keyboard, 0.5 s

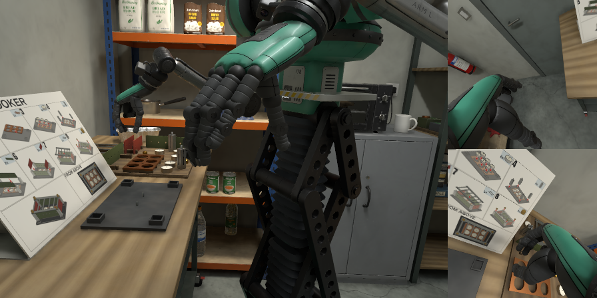R -270 165 881, 0 100 0, -97 0 23, 24, tips 15 27 124, 24 66 125, 6 66 125, -10 40 66, -22 40 60. L 23 79 337, 1 100 -1, 88 0 48, 96, tips 15 12 123, 21 -106 124, 4 -106 125, -13 -107 122, -28 -104 102. Base. Camera 1191, 1 24 97, 100 -3 0

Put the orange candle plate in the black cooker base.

R> d1 w35 q3
